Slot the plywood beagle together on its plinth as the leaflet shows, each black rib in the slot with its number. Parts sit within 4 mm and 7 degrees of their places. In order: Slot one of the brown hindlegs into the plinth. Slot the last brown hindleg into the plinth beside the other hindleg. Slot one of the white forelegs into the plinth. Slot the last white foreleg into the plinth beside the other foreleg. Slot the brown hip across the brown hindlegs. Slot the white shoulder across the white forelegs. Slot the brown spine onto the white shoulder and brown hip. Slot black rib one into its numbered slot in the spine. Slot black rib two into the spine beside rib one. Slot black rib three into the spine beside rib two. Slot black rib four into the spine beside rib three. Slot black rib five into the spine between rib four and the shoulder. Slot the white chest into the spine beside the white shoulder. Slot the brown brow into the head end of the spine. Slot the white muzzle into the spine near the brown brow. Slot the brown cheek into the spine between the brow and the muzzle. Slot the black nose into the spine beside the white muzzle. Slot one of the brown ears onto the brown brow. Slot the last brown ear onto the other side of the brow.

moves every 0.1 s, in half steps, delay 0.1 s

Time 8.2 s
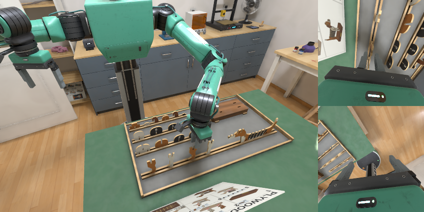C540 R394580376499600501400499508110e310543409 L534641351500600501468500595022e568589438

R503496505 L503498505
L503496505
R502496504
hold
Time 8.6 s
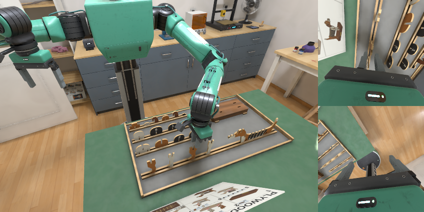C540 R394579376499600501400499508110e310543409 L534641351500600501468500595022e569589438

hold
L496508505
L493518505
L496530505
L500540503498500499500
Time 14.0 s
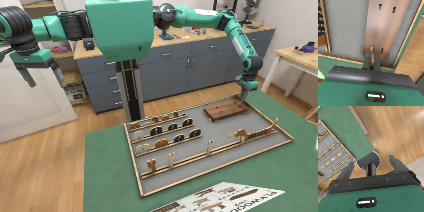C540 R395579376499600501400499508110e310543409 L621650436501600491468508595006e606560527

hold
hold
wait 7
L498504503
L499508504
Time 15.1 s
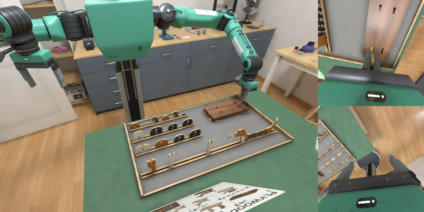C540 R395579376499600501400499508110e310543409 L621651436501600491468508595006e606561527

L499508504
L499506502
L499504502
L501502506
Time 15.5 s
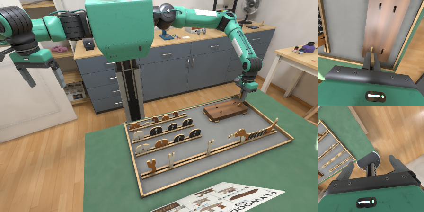C540 R395579376499600501400499508110e310543409 L621652436501600491468508595006e606561526

L501504508
L503504510
L501506508506500499500
L502508504508500499500
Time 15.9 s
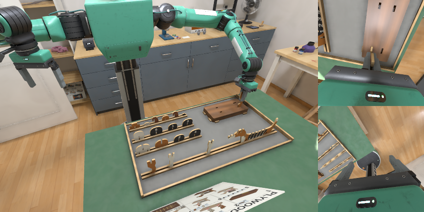C540 R394579376499600501400499508110e310543409 L621653437500600491468509594006e606561527

L500508500508500499500
L498506499508500499500
L497506498508500499500
L497508498508500499500
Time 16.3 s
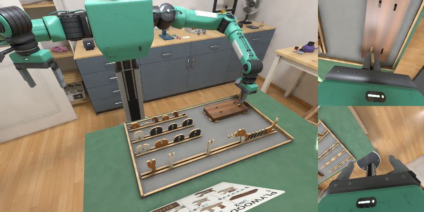C540 R394579376499600501400499508110e310543409 L621655436501600498468502595006e606565523

L497508498506500499500
L498508499
L497506500
hold
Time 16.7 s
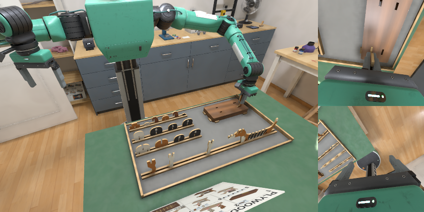C540 R395579376499600501400499508110e310543409 L621656436501600501468499595006e606567522

L497502500
hold
hold
L499498502
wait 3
L499498502500500500510
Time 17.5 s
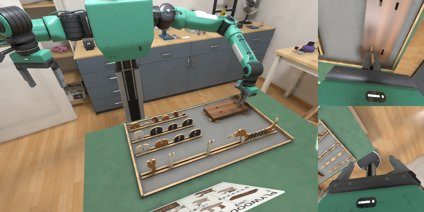C540 R395579376499600501400499508110e310543409 L621656436501600501468500595006e606567522

hold
hold
hold
L499494502
L497482500
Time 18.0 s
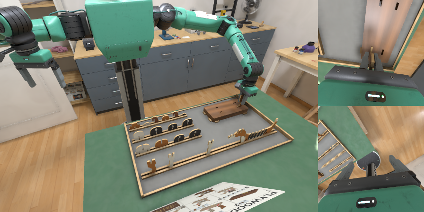C540 R395579376499600501400499508110e310543409 L621656436501600501468499595016e606567521

L497464500
L497438500
L496422502
L494426501
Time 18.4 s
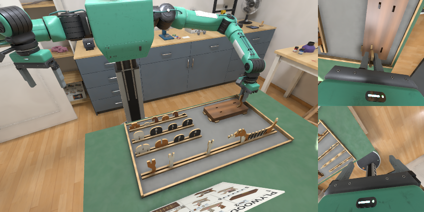C540 R395579376499600501400499508110e310543409 L621649436501600501468500595016e607564523

L488440493
L466452475
L443462460
L421470442
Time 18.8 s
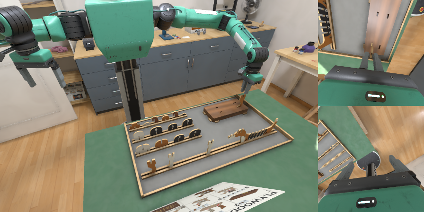C540 R394579376499600501400499508110e310543409 L618635433501600501468500595016e607561524

L410478434
L402486430
L402490430
L404494431e488542412
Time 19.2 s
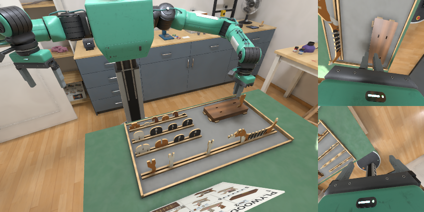C540 R394579376499600501400499508110e310543409 L599630419501600501468500595016e607570511

L404496429
L402498427
L402500430
L404502431
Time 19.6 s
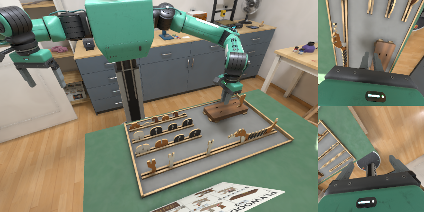C540 R394579376499600501400499508110e310543409 L574630401501600501468500595016e601582487

L402504430
L405504430
L404506429
L404506429
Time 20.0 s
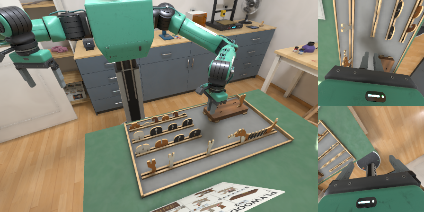C540 R394579376499600501400499508110e310543409 L556631387501600501468500595016e594587471

L402506430
L405508430
L405510430499500502500
L407510431
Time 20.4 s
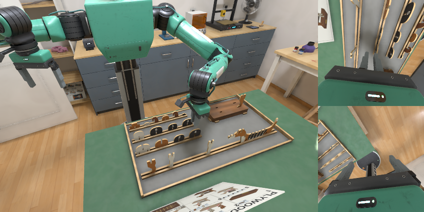C540 R394579376499600501400499508110e310543409 L531633369501600501468499595016e575592446

L404510431
L405510430
L405510430e409486428
L407514431
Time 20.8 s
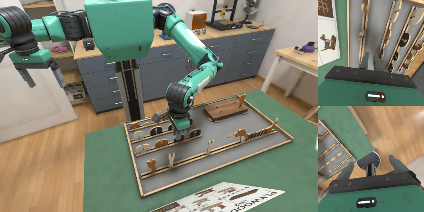C540 R394579376499600501400499508110e310543409 L512635355501600501468499595016e560592433

L411514435
L424516445
L442516457
L467518474
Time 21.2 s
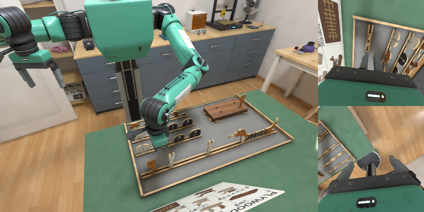C540 R394579376499600501400499508110e310543409 L493639340501600501468499595016e539588421

L487518490
L498516499
L502510501
hold
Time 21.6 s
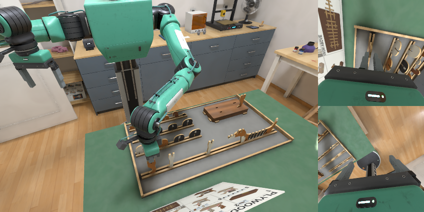C540 R394579376499600501400499508110e310543409 L488643336501600501468500595016e532588418

hold
hold
hold
hold
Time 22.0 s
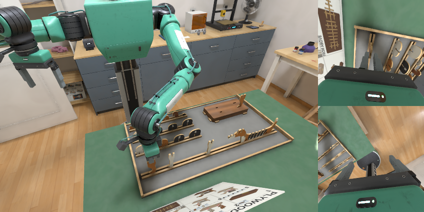C540 R394579376499600501400499508110e310543409 L487644336501600500468500595016e532588418

hold
L505498504
L506498505
hold
hold
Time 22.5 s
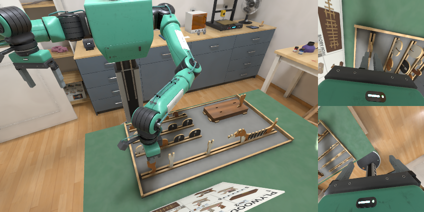C540 R394579376499600501400499508110e310543409 L488644336501600500468500595016e533589419

hold
L500506503
L500514503
L502526504
L502536504
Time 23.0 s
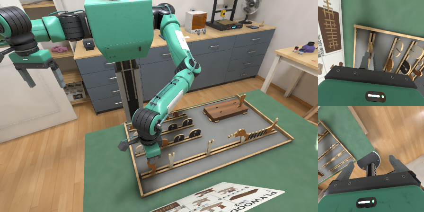C540 R394579376499600501400499508110e310543409 L488645337501600500468500595016e532589419

L503542502
L502544501
L500544503
L500540503
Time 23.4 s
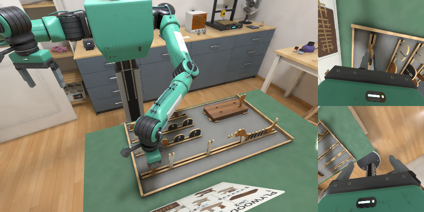C540 R394579376499600501400499508110e310543409 L488655337501600501468500595016e530593420

L502528504
L502518504
L503508502
hold
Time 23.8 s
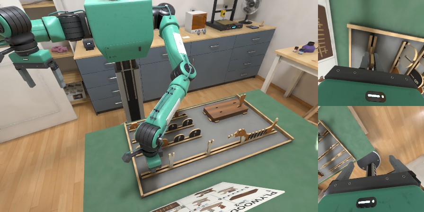C540 R394579376499600501400499508110e310543409 L488662337501600500468500595016e528595421

L500498503
L500498503499500502484
hold
L502496504500500500500
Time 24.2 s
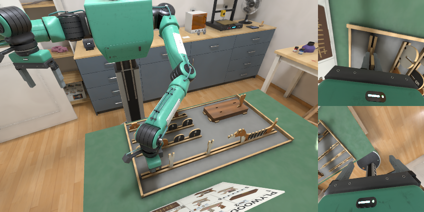C540 R394579376499600501400499508110e310543409 L488662337501600500468500595006e528595421

hold
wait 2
L500498503
L500496503
L500482503
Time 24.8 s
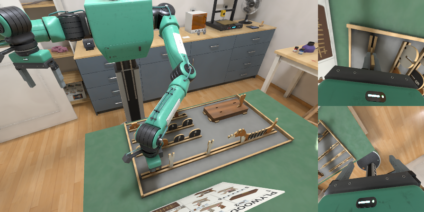C540 R394579376499600501400499508110e310543409 L488662337501600500469500595006e528595421

L502468504
L509458515e526486500
L518454529
L537456553
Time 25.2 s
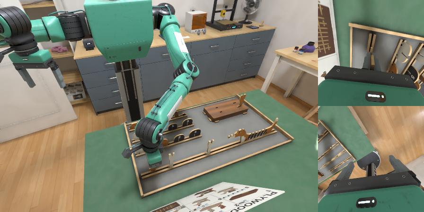C540 R394579376500600501400499508110e310543409 L489655338501600500469501595006e531594421

L554460574
L568466588500500500500
L575472592500500500500
L578478592500500500500
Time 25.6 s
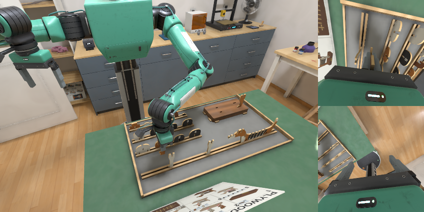C540 R394579376499600501400499508110e310543409 L502647354501600499468502595006e551597430

L582480590500500500500
L584484590500500500500
L587486590499500502500e585490586
L587488590
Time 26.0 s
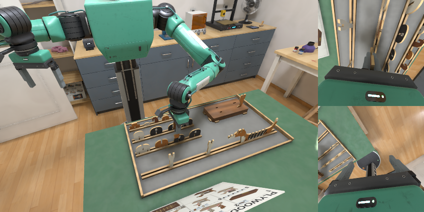C540 R394579376500600501400499508110e310543409 L519643373501600497468503595006e572598447

L587490587500500500500
L588494585500500500500
L592494583499500502500
L593494582497500500500
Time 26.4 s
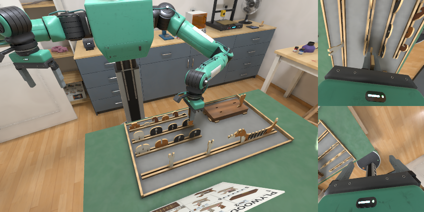C540 R394579376499600501400499508110e310543409 L539642392500600496468503595006e589595468

L592496581
L590498579
L594498577497500500500
L596500576
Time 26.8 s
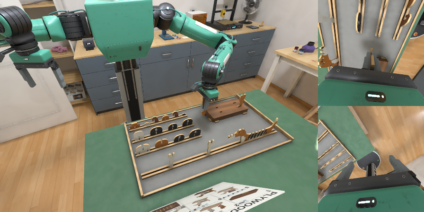C540 R394579376499600501400499508110e310543409 L562641411500600494468505595006e602583499

L596502576
L596504571
L598506570498500499500
L599508568497500500500
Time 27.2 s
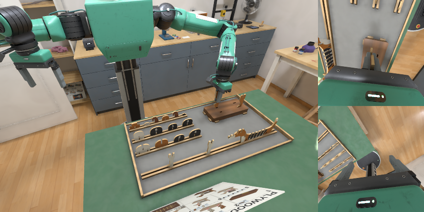C540 R394579376499600501400499508110e310543409 L582642425500600494469506595006e606572515

L597508567497500500500
L600512564
L598516560
L585518550498498499500
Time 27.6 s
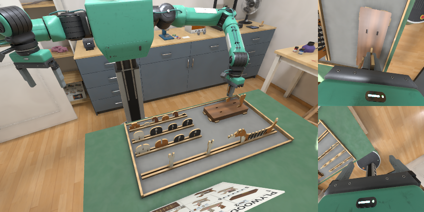C540 R394579376499600501400499508110e310543409 L604645439500600492469507595006e606557529

L571520539
L546522526500500500500
L521520512
L508516503
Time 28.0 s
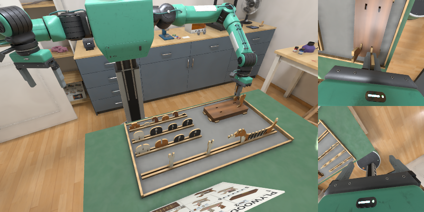C540 R395579376499600501400499508110e310543409 L618651446500600492468508594006e606552533

L500510503
hold
hold
L497498500
hold
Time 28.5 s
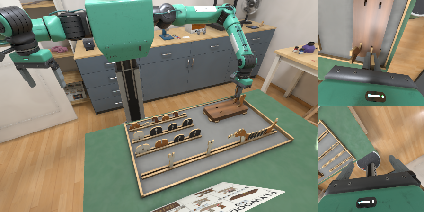C540 R395579376499600501400499508110e310543409 L618652447500600492468507594006e606553533

hold
hold
L496498502
L494498501
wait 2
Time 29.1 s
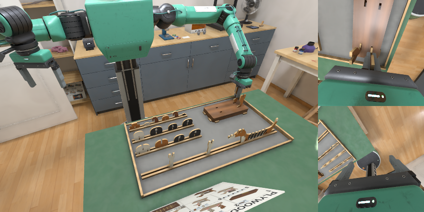C540 R395579376499600501400499508110e310543409 L618652446500600492468508594006e606553533

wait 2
L499504502
L499508502498500499500
L499508502
L499504502
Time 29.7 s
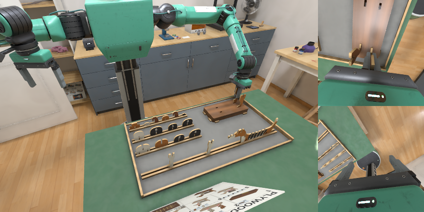C540 R395579376499600501400499508110e310543409 L618653446500600492468508594006e606554532

L499502504
L501500508
L503500510
hold
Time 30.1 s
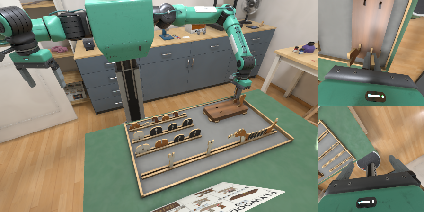C540 R394579376499600501400499508110e310543409 L618654447500600491468508594006e606554533

L500502503506500499500
L499504502508500499500
L498508499510500500500
L498510499510500500500
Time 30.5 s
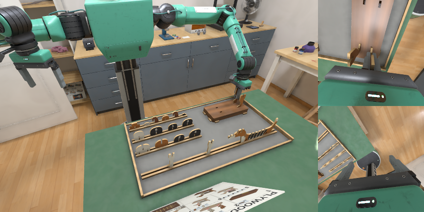C540 R394579376499600501400499508110e310543409 L618654447500600494468505595006e606556531

L498514499508500499500
L498512499506500499500
L498508499503500500500
L498506499
